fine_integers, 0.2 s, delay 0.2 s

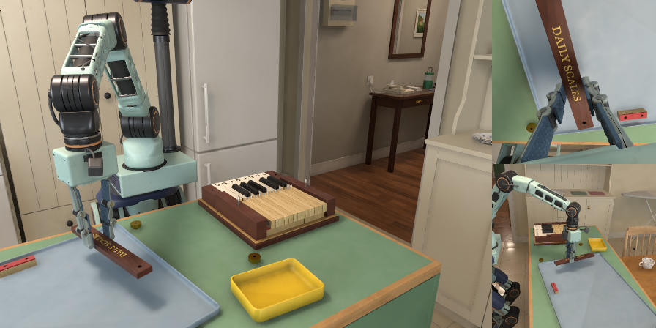R 525 -262 95, -1 1 -100, 27 -96 -1, 31. Base. Camera 1254 -379 472, -79 52 -32, 55 84 0
52492,-26194,9483,-31015,-4193,127,3071,0,0,0

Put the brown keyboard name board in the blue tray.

52458,-27163,3585,-31321,-2451,118,0,-12,15,1
